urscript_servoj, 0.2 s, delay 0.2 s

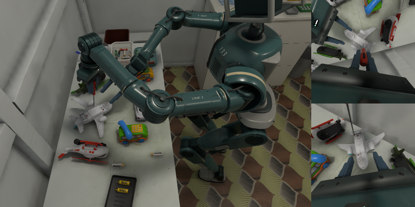R joints 95 -7 -107 68 -122 36 35, 580 213 856, 58 54 -61, 80 -53 30, 58. L joints 104 36 -85 66 -94 101 -162, 592 284 979, 16 8 -98, 18 98 11, 17. Torso joints 256. Base. Camera 216 783 1614, 15 -60 -79, -97 -24 0
servoj([1.6618, -0.1242, -1.8670, 1.1897, -2.1297, 0.6236, 0.6151]) # right
rq_move(121) # right
servoj([1.8112, 0.6365, -1.4755, 1.1556, -1.6408, 1.7700, -2.8308]) # left
rq_move(216) # left
set_torso([0.256])
set_base([0.000, 0.000, 0.0000])

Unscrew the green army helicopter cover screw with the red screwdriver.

servoj([1.6627, -0.1266, -1.8758, 1.1873, -2.1312, 0.6169, 0.6217]) # right
servoj([1.8159, 0.6392, -1.4925, 1.1593, -1.6314, 1.7579, -2.8287]) # left
rq_move(235) # left
set_torso([0.289])
